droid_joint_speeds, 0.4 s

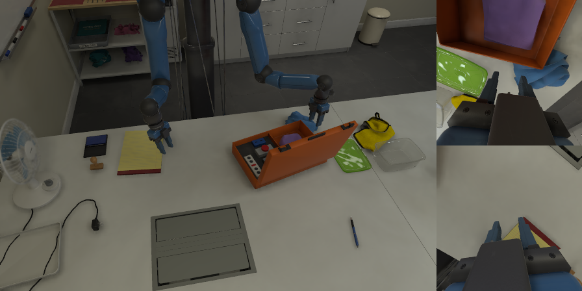R joints 9 5 111 13 -107 -49, 487 -235 150, 18 19 -97, 71 -71 0, 39. L joints 45 13 96 3 -106 -118, 402 525 121, 8 2 -100, -96 -28 -8, 45. Torso joints 701. Base. Camera 1445 -150 1182, -67 11 -74, 17 99 0

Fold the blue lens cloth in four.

[0.00, 0.00, 0.00, 0.00, 0.00, 0.00, 0.58, 0.01, 0.04, -0.13, -0.02, 0.06, -0.10, 0.51, 0.000, 0.000, 0.000, 0.000]
